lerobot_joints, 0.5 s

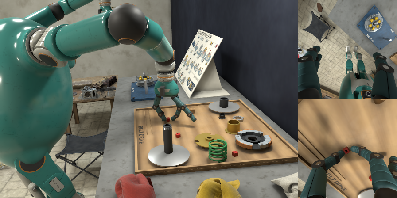R joints 54 104 -63 121 -88 64 -79, 333 -427 26, 0 0 -100, 39 -92 0, 59, tips 0 -16 145, 12 16 146, -12 103 128. L joints 106 55 -61 87 -77 108 -30, 488 148 284, 0 0 -100, 0 -100 0, 126, tips 0 75 145, 12 -74 147, -12 -74 147. Torso joints 469. Base. Camera -317 -1100 441, 60 72 -34, 75 -66 -7
{"right_j1.pos": 54.1, "right_j2.pos": 104.1, "right_j3.pos": -63.3, "right_j4.pos": 121.2, "right_j5.pos": -88.2, "right_j6.pos": 63.9, "right_j7.pos": -79.4, "right_grip.pos": 46, "right_thumb_x.pos": 0.0, "right_thumb_y.pos": -15.8, "right_thumb_z.pos": 145.3, "right_index_x.pos": 11.5, "right_index_y.pos": 16.3, "right_index_z.pos": 146.3, "right_middle_x.pos": -11.5, "right_middle_y.pos": 103.4, "right_middle_z.pos": 128.0, "left_j1.pos": 106.3, "left_j2.pos": 54.5, "left_j3.pos": -60.7, "left_j4.pos": 87.2, "left_j5.pos": -76.9, "left_j6.pos": 108.3, "left_j7.pos": -30.4, "left_grip.pos": 100, "left_thumb_x.pos": 0.0, "left_thumb_y.pos": 75.1, "left_thumb_z.pos": 145.4, "left_index_x.pos": 11.5, "left_index_y.pos": -74.0, "left_index_z.pos": 146.6, "left_middle_x.pos": -11.5, "left_middle_y.pos": -74.0, "left_middle_z.pos": 146.6, "t1.pos": 469.3, "forward.pos": 0.0, "left.pos": 0.0, "turn_left.pos": 0.0}

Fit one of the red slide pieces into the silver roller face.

{"right_j1.pos": 54.1, "right_j2.pos": 104.1, "right_j3.pos": -63.3, "right_j4.pos": 121.3, "right_j5.pos": -88.3, "right_j6.pos": 63.9, "right_j7.pos": -79.4, "right_grip.pos": 41, "right_thumb_x.pos": 0.0, "right_thumb_y.pos": -11.7, "right_thumb_z.pos": 145.3, "right_index_x.pos": 11.5, "right_index_y.pos": 11.0, "right_index_z.pos": 144.7, "right_middle_x.pos": -11.5, "right_middle_y.pos": 103.2, "right_middle_z.pos": 128.3, "left_j1.pos": 106.3, "left_j2.pos": 54.5, "left_j3.pos": -60.7, "left_j4.pos": 87.2, "left_j5.pos": -76.9, "left_j6.pos": 108.3, "left_j7.pos": -30.4, "left_grip.pos": 100, "left_thumb_x.pos": 0.0, "left_thumb_y.pos": 75.1, "left_thumb_z.pos": 145.4, "left_index_x.pos": 11.5, "left_index_y.pos": -74.0, "left_index_z.pos": 146.6, "left_middle_x.pos": -11.5, "left_middle_y.pos": -74.0, "left_middle_z.pos": 146.6, "t1.pos": 469.3, "forward.pos": 0.0, "left.pos": -0.2, "turn_left.pos": 0.0}
